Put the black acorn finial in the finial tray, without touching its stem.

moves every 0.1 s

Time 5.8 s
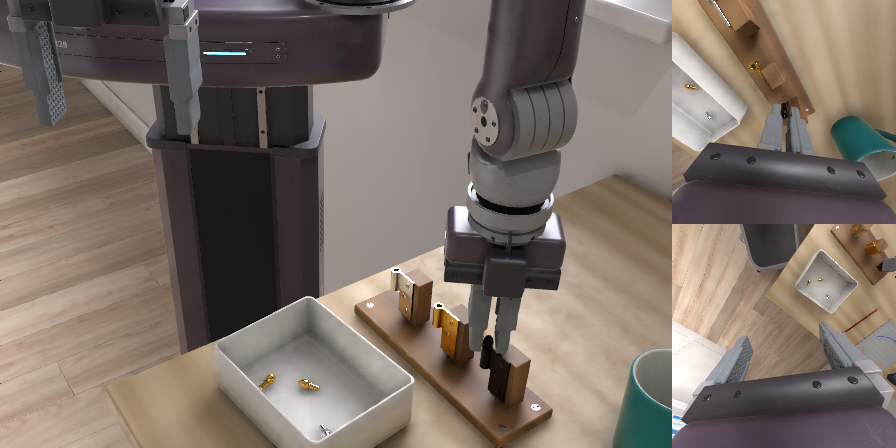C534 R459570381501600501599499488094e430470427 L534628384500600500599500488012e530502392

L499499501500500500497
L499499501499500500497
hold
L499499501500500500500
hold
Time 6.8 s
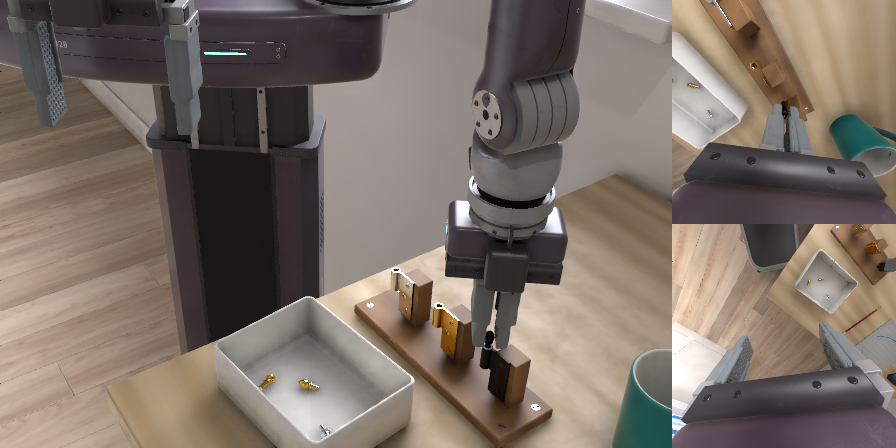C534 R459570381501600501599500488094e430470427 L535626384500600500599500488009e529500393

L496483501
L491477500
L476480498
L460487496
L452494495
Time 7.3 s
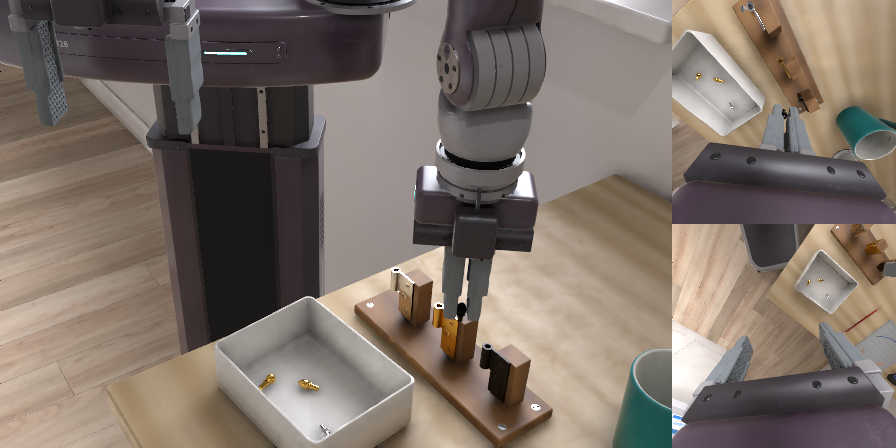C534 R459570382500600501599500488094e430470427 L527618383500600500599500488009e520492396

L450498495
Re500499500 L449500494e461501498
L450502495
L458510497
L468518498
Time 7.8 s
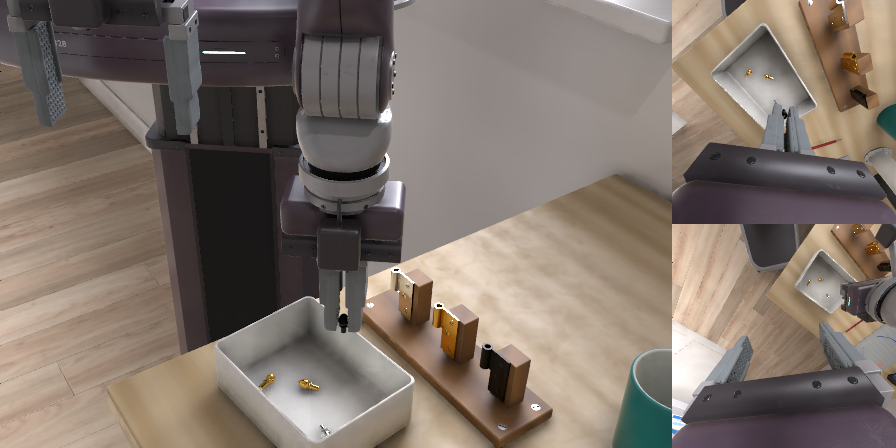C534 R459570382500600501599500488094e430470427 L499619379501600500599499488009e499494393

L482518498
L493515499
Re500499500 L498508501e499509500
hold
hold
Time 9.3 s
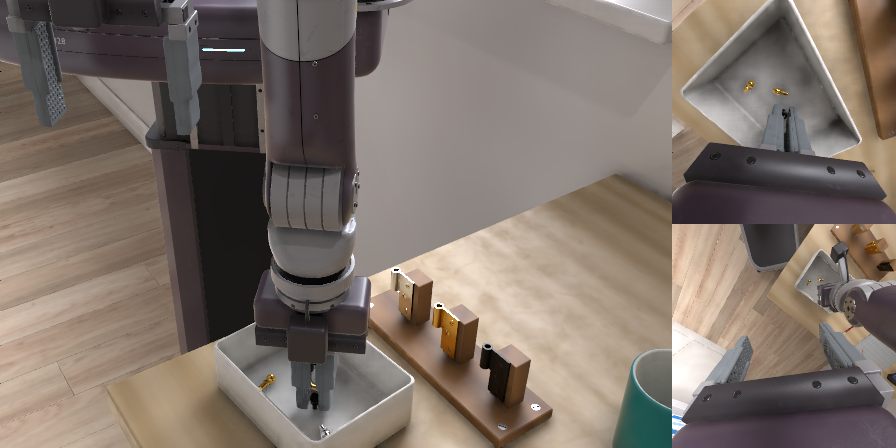C534 R459570381501600501599499488094e430469426 L495642378500600500599500488009e495515383

hold
hold
hold
L499499501500500500515
hold
hold
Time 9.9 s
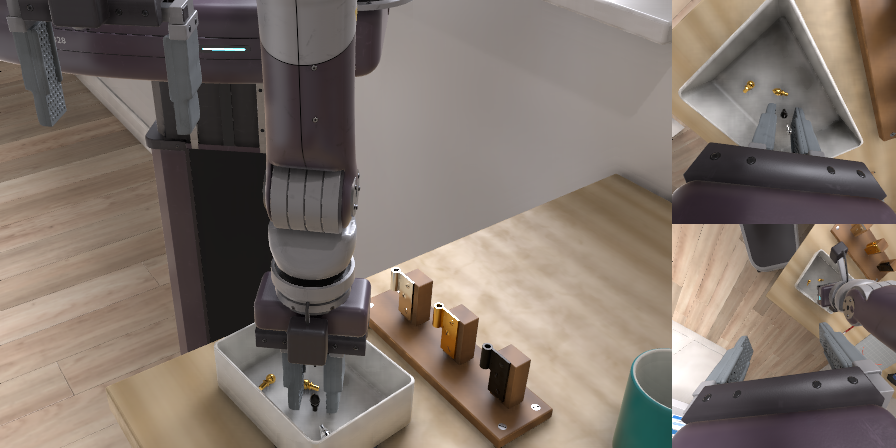C534 R459570381501600501599499488094e430469426 L494642378500600500599500488024e495515383

L500499501
L500498501
L500497501
L500493501
L499488501
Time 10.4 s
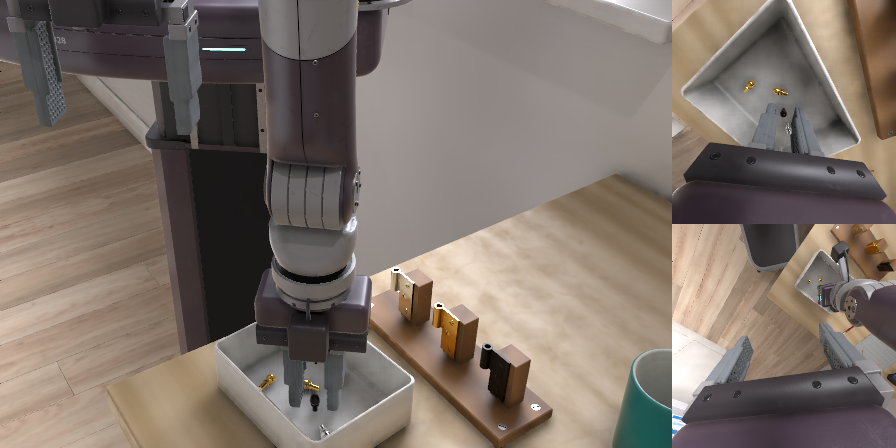C534 R459570381501600501599500488094e430469426 L495641378500600500599500488024e495514383

Re500501500 L499480500e499481502
Re499501500 L499470501e500471502
L499462501500500500540
L499456500500500500540
L500455501500500500540
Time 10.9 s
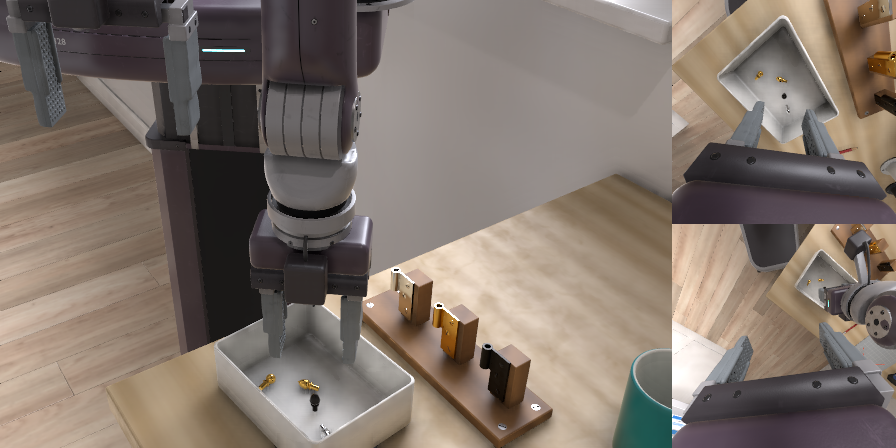C534 R459570381501600501599500488094e430469426 L494623378500600500599500488064e495497389

L500458501500500500530
L499465501
L499476501
L499486501
hold
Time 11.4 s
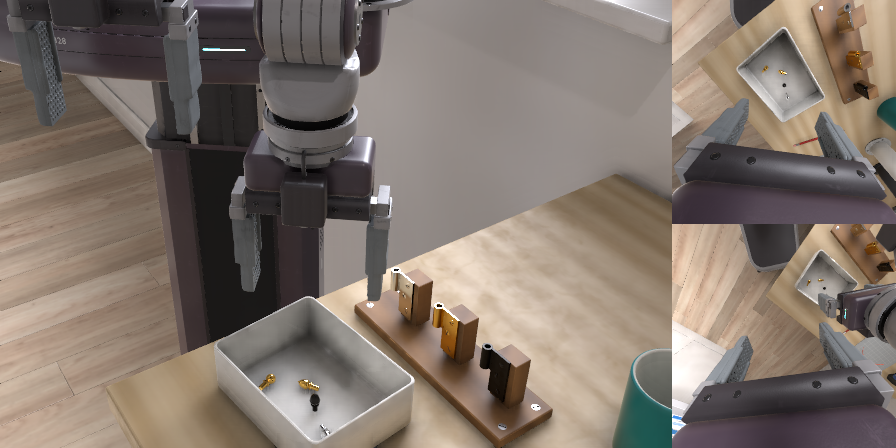C534 R459570381501600501599499488094e430469426 L495608378500600499599500488094e497484399

L500498500
hold
hold
L499499502
hold
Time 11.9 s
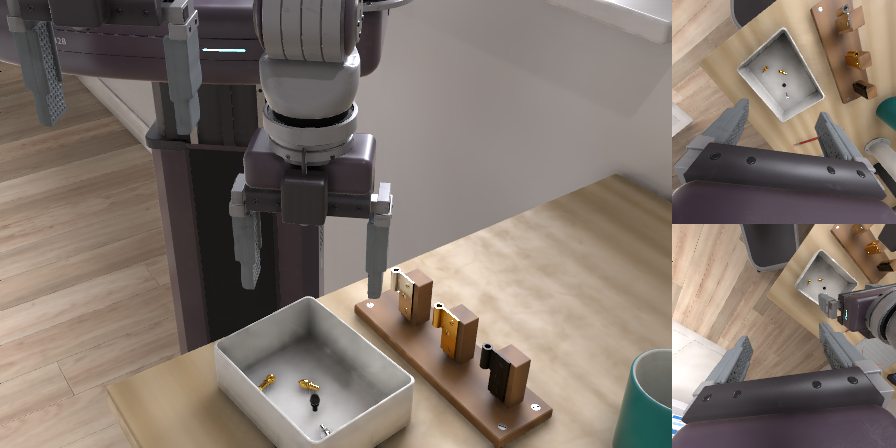C534 R459570381501600501599500488094e430469426 L495607378500600500599500488094e497483399

hold
hold
hold
hold
hold
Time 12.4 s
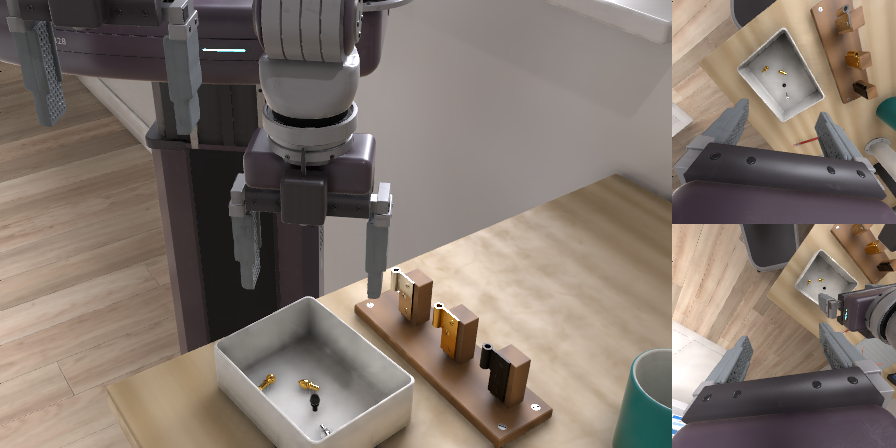C534 R459570381501600501599499488094e430469426 L495607378500600500599500488094e497483399

hold
hold
hold
hold
hold
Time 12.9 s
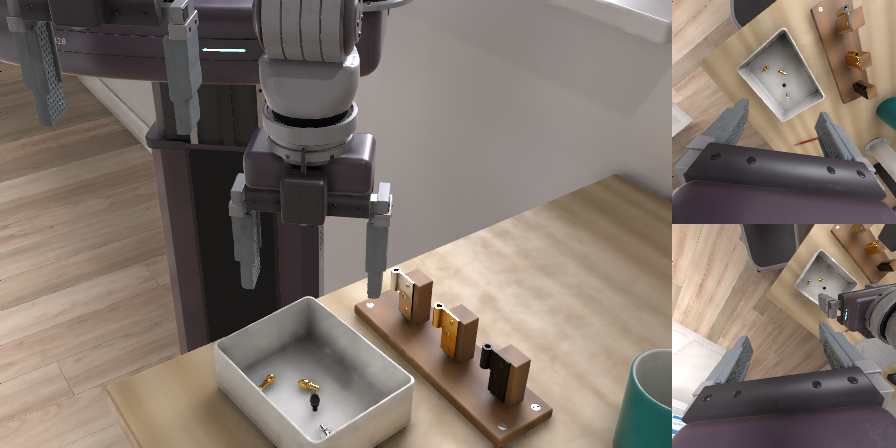C534 R459570381501600501599499488094e430469426 L495607378500600500599500488094e497483399

done
